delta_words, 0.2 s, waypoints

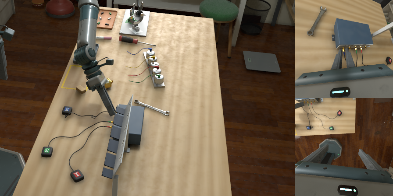R -402 746 930, 0 100 0, -27 0 -96, 128. L -62 1102 1266, 47 78 -42, -7 -43 -90, 14. Camera 1136, 5 63 78, 100 -8 0

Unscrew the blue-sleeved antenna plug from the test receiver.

R near 1 tipaway 0 L near 1 tipaway 51 tipright 4
